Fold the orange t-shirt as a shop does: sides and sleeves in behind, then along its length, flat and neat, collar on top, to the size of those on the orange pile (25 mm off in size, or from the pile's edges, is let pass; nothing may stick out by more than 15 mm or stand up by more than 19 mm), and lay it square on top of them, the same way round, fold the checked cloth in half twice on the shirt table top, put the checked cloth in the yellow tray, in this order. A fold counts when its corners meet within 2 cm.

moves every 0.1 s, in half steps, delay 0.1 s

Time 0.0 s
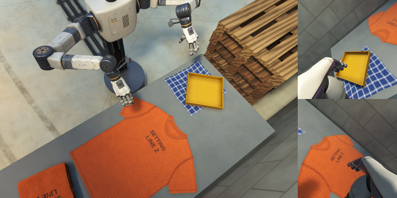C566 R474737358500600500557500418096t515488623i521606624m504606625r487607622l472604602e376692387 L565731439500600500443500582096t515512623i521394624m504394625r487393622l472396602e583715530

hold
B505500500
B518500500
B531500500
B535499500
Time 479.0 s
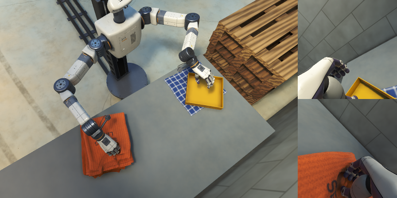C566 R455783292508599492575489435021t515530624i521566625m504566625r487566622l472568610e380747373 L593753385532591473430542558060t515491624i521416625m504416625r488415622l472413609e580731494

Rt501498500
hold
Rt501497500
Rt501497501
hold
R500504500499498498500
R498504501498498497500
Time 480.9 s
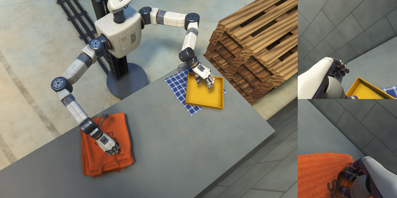C566 R455782292517597486574477437022t515528624i521565625m504565625r487565622l472567610e375748375 L593753385532591473430542558060t515491624i521416625m504416625r488415622l472413609e580731494

Ri500503500m500503500r501502499l500505500
Ri499505501r501505501l500505500
Rm500505502
Ri499505501m500505502r501505501l500505500
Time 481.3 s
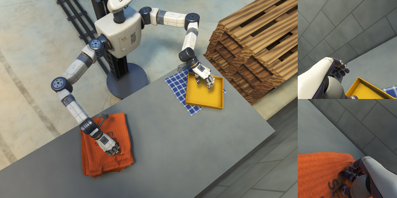C566 R455783292517597486574478437017t516535622i521568626m504567625r488565622l472569610e375748375 L593753385532591473430542558060t515491624i521416625m504416625r488415622l472413609e580731494

Ri500506501m500505502r501505501l500505500
Rm500505502r500505501l500505500
Ri500506500m500506501r500505501l501505500
Ri500506500m500506501r500505501l501505500
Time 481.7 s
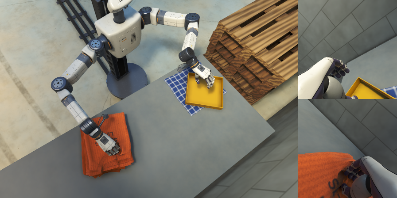C566 R455783293517597486574478437022t516535622i520573627m504572627r489571623l472574610e375748375 L593753385532591473430542558060t515491624i521416625m504416625r488415622l472413609e580731494

Ri500506500m500506501r500505501l501505500
Ri500506500m500506501r500506501l501505499
Ri500506500m500506501r500506501l501505499
Ri500506500m500506501r500506500l501505499
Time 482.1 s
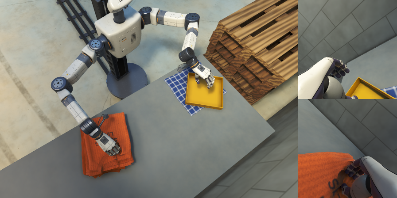C566 R455783293517597486574478437029t516535622i520581627m504579628r489577625l474580609e375748375 L593753385532591473430542558060t515491624i521416625m504416625r488415622l472413609e580731494

Ri500506500m500506501r500506500l501505499
Ri500506500m500506501r499506500l501505499
Ri500506500m500506501r499506500l501505499
Ri501506499m500506500r499506500l500505499
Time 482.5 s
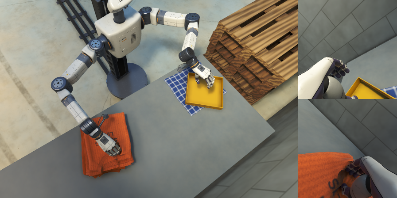C566 R455783293517597486574478437036t516535622i520588627m504586630r489585625l475586608e375748375 L593753385532591473430542558060t515491624i521416625m504416625r488415622l472413609e580731494

Ri501506500m500505500r500506500l500505499
Ri500505499m500504499r500506500l499505499
Rm500504500r500506499l499504499
Ri500504499m500504499r500506499l499504499
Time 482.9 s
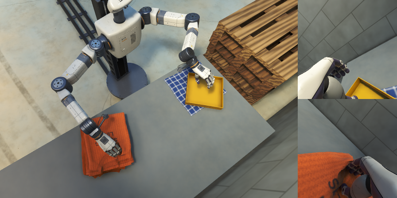C566 R455783293517597486574478437043t516535622i521595626m504592629r488592625l474592607e375748375 L593753385532591473430542558060t515491624i521416625m504416625r488415622l472413609e580731494

Ri500502500m500504500r500506499l500504499
Rm500504499r500506499l500503499
Ri500501500m500504499r500506499l500503499
Ri500502500r499506499l499504498
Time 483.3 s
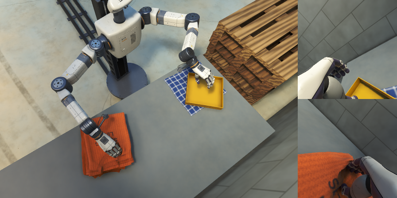C566 R455783293517597486574478437046t516535622i521597626m504597629r488600624l474597606e375748375 L593753385532591473430542558060t515491624i521416625m504416625r488415622l472413609e580731494

Rm500504499r499506499
Ri500502500m500504499r499505499l499503499
Ri500503499m500504499r500504499l500501500
Ri500503499m500504499r500503499
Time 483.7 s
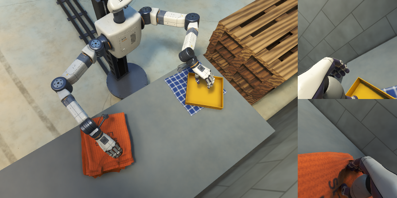C566 R455783293517597486574478437050t516535622i521600626m504601627r487607622l473601604e375748375 L593753385532591473430542558060t515491624i521416625m504416625r488415622l472413609e580731494

Ri500503499m500504499r500502499l499503498
Ri500501500m500504499r500502499l499503498
Rm500504498
Rm500504499l500502499
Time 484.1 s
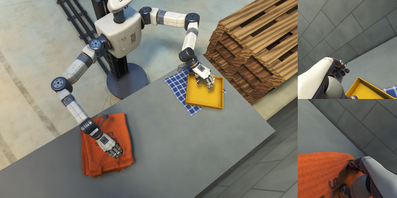C566 R455783293517597486574478437054t516535622i521603625m504606626r487609621l473601604e375748375 L593753385532591473430542558060t515491624i521416625m504416625r488415622l472413609e580731494

Ri500502500l500502499
hold
Ri500503499l499502499
Ri501504499
Ri501505498m500506499r500505498l499502499
Ri501505498l499502499
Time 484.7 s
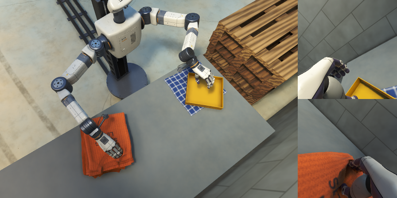C566 R455783293517597486574478437057t516535622i521606624m504609625r487610621l472604603e375748375 L593753385532591473430542558060t515491624i521416625m504416625r488415622l472413609e580731494

Ri500502499m500506498
hold
hold
hold
Ri500502499
